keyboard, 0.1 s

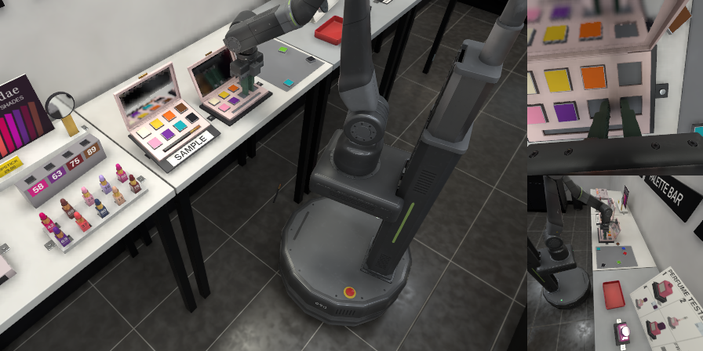R -43 820 1068, 1 100 0, 65 -1 76, 16. Camera 1708, 1 77 64, 100 -1 0

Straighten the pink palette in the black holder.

> f2 x5
